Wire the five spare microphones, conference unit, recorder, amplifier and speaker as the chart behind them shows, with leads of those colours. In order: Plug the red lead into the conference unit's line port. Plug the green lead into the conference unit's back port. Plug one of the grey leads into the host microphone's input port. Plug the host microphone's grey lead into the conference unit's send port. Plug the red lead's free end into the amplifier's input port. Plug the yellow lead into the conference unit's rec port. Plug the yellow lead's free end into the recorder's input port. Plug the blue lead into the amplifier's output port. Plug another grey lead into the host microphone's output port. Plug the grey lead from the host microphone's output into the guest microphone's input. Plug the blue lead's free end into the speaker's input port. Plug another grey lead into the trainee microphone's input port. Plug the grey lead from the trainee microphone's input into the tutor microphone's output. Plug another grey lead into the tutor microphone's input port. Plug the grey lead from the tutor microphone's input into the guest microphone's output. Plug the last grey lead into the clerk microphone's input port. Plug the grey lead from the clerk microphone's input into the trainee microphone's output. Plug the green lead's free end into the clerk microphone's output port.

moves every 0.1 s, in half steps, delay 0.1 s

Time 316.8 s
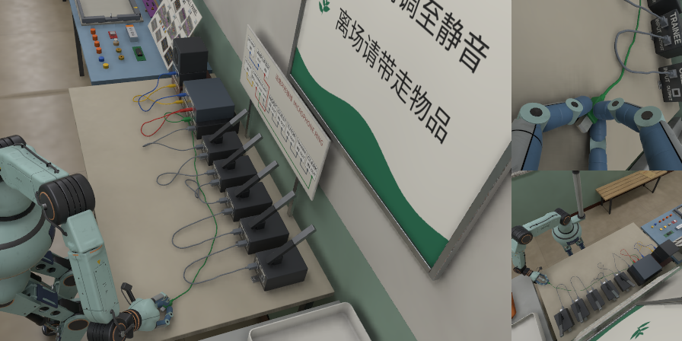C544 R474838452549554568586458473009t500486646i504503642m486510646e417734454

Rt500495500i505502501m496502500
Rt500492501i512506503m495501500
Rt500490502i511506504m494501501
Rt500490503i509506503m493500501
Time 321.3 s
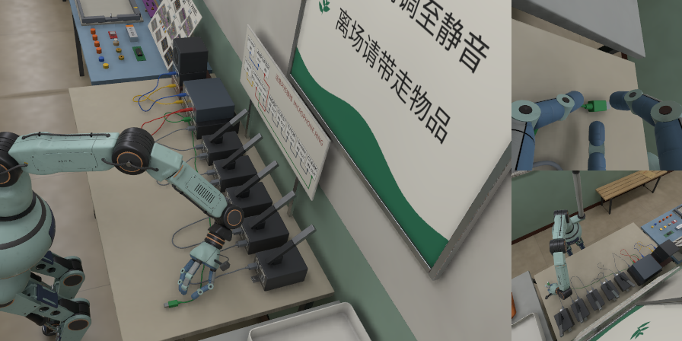C544 R488831459455555430412458524032t500476647i520512646m479512646e446746511

R488504494500522502500
R494502498
R498502498500502500500
hold
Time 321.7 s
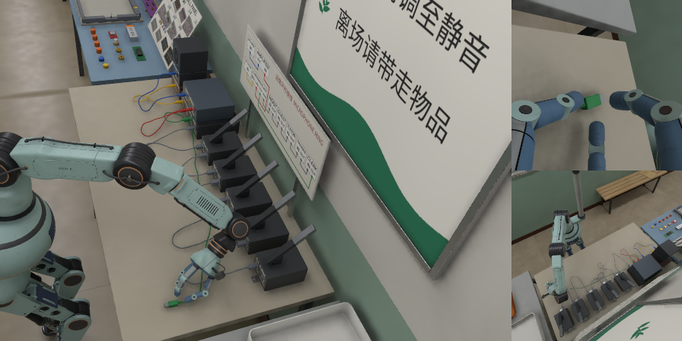C544 R485833459442555439418458539032t500476647i520512646m479512646e447754507

hold
R492506492500514500500
R486512486500528500500
R482514482500534500500
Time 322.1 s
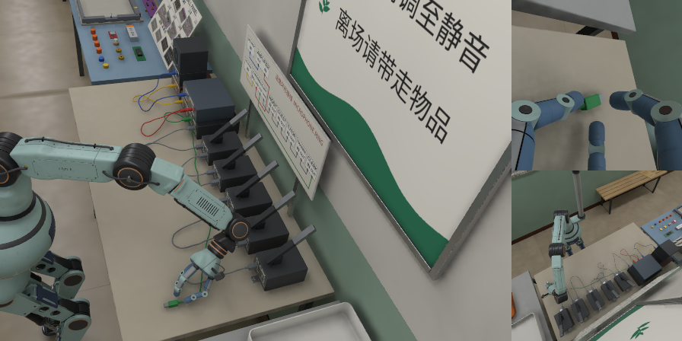C544 R484833458438555443421458545032t500476647i520512646m479512646e447758504

R482514484500532500500
R486518490500518500500
R490522494t500507499i496497500m505497500
R494518498t500513499i491494500m510494500
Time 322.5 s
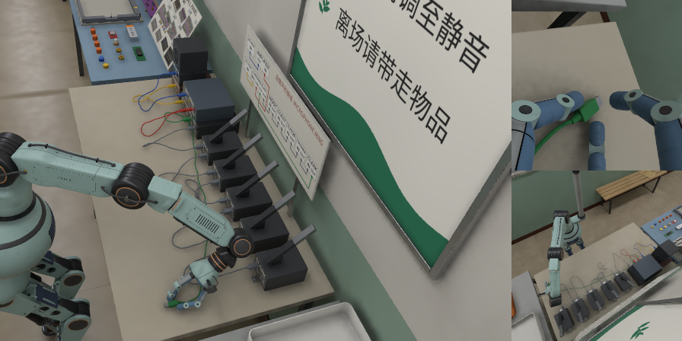C544 R480837455429555455430458558032t500476647i520512646m479512646e447767499

R498512500t500512500i490494500m510494500
R500510500t500501500i497499499m502498499
Rt500503497i493497495m507492494
Rt500508494i488494491m514487489
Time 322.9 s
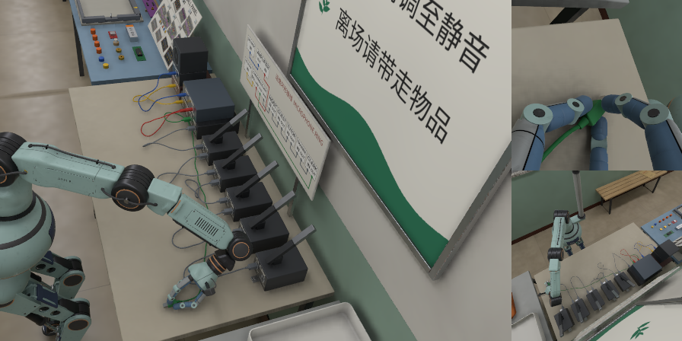C544 R480838455429555455430458559015t500486646i512507646m486512647e447768499

Rt500509494i487492491m515486489
Rt500511495i490494494m515486490
hold
Rm515485490
